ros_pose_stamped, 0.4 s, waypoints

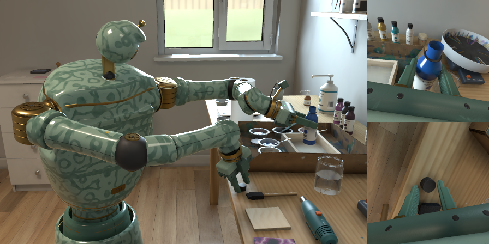R 510 235 22, 6 38 -92, 8 92 38, 35. L 618 460 201, 75 57 -32, 60 -80 -3, 40. Camera 1085 -611 566, -67 68 -31, 71 70 -1
right_pose: {position: {x: 0.5102, y: 0.2349, z: 0.0225}, orientation: {x: 0.045, y: 0.980, z: 0.194, w: 0.022}}
right_gripper: {position: 0.0353}
left_pose: {position: {x: 0.6184, y: 0.4604, z: 0.2009}, orientation: {x: -0.775, y: -0.248, z: -0.548, w: 0.194}}
left_gripper: {position: 0.0399}

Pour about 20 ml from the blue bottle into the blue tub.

right_pose: {position: {x: 0.5099, y: 0.2067, z: 0.0725}, orientation: {x: 0.045, y: 0.980, z: 0.194, w: 0.022}}
left_pose: {position: {x: 0.6187, y: 0.4608, z: 0.2010}, orientation: {x: -0.775, y: -0.248, z: -0.548, w: 0.194}}
left_gripper: {position: 0.0334}
